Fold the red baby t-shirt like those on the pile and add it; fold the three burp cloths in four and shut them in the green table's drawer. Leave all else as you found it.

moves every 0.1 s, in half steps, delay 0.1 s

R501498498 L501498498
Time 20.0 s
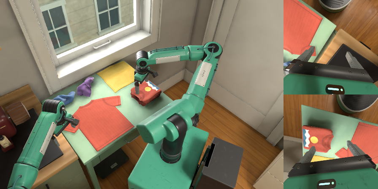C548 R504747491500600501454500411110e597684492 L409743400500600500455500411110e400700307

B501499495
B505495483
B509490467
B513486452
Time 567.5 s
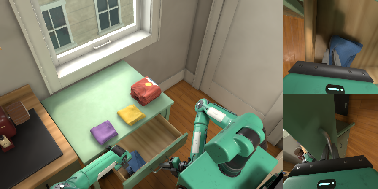C548 R531812393420552530537582456010e601765464 L480815394509598517576482562011e433715315

L501498498499500502500
L498500496496500505500
L495500493492500509500
L492498494490500512500
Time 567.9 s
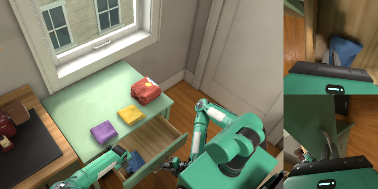C548 R531812393420552530537582456010e601765464 L479815393508598516576484563011e433714316

L492498494491498511510
L497498495495498506509
L503498497497500503509
L504496501
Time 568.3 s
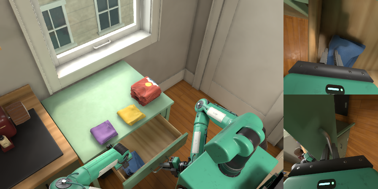C548 R531812393420552530537582456010e601765464 L478815392501599510576492564020e433713319

L504496501500500500507
hold
L503494500
L504482501e502486504
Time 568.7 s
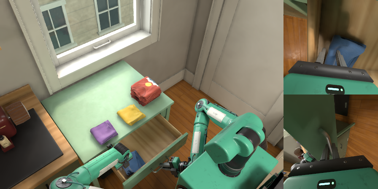C548 R531812393420552530537582456010e601765464 L478814392501600510577493564036e434713319

L504468501499500502500
L503462500
L503464500497500503500
L504468501497500503500
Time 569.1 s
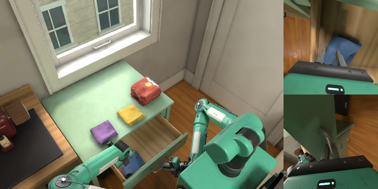C548 R531812393420552530537582456010e601766464 L479808393500600509577494564036e434709319

L506470502497500503500
L507472504496500505500
L513474506496500505500
L524474509495500506500
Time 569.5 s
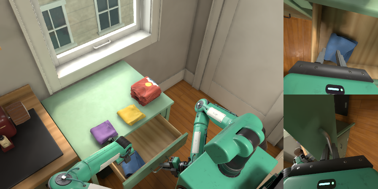C548 R531812393420552530537582456010e601766464 L480802394497600507577498564036e434705320

L530476514495500506500
L539476519492500506500e520480561
L545478521492498506500e523480566
L551480524491500508500e528484573
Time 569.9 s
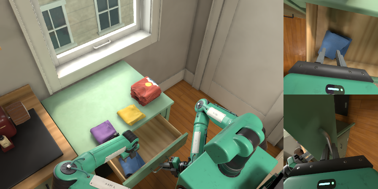C548 R531812393420552530537582456010e601765464 L487797397493600502576504564036e437702329

L549484522492500506500e531488569
L530488514496500505500e521496543
Le509500515
hold
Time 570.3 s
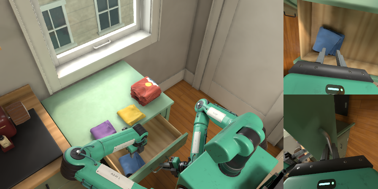C548 R531812393420552530537582456010e601765463 L495795401489599497576511564036e442699342

L501500498
hold
hold
L505514494497504497510
L507530488494508495520
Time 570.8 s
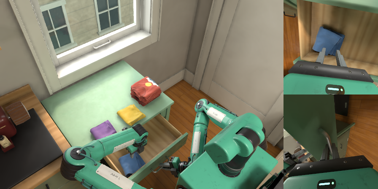C548 R531812393420552530537582456010e601765464 L495795401489599497576510564036e443699342

L507536488492510494500
L507534488492510494510
L506532489494508495500
L505530491495506496510
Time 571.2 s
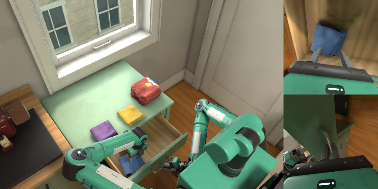C548 R531812393420552530537582456010e601766464 L496803399493599492581510558066e442704344

L505528494497504497500
L504528495
L501526498
L500524500
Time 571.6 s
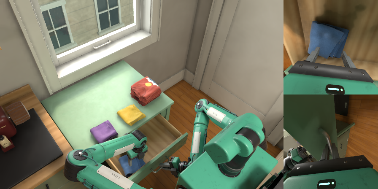C548 R531812393420552530537582456010e601766464 L497810398495599490583510556076e442709345

L501524498
L501522498e504512508
L501518498e504508508
L501516498500500500494
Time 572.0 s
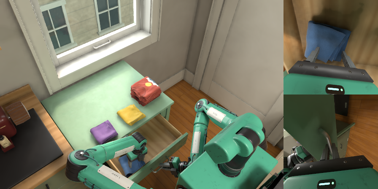C548 R531812393420552530537582456010e601765464 L497815398495599490583510555076e443712346

L503510500
L506504502499500502490
L509500505
L509500505499500502492
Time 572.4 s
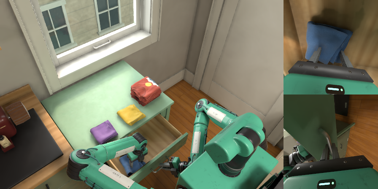C548 R531812393420552530537582456010e601765464 L497817398494599489583511555064e444713348

L507500504499500502500
L509500502499500502493
L510500503499500502500
L509500505499500504493
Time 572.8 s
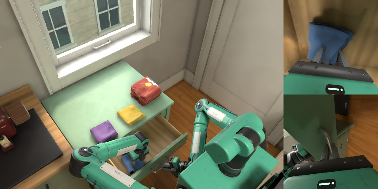C548 R531812393420552530537582456010e601765463 L499817399492599488582513555050e445713351

L507500504
L507500504499502502497
L506500502499500502500
L504500501499500502500
